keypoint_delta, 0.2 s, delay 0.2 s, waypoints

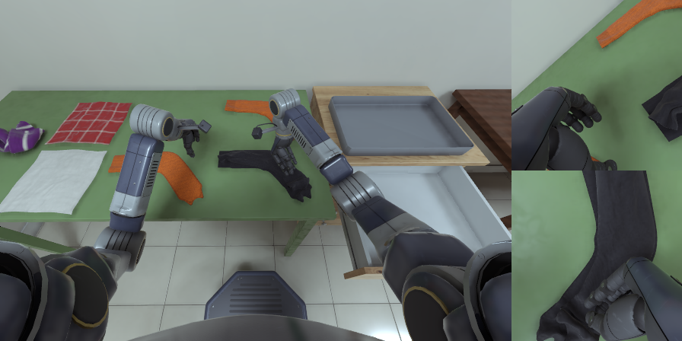R 115 571 380, 44 65 -61, -38 76 53, 1, tips 13 39 124, 22 55 127, 3 55 126, -13 57 123, -29 57 110. L -208 508 439, 0 100 -1, 0 -1 -100, 53, tips 15 -13 125, 21 -81 126, 4 -81 125, -13 -81 122, -27 -83 109. Base. Head 0 56. Camera 1411, 0 83 56, 100 0 0

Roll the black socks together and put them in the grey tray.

R521463475513495482443573578t501464500i499536500m501534500r500533499l500532499 L500500499500499496500499505t500500500i500500500m500500500r500500500l500500500 B500500500
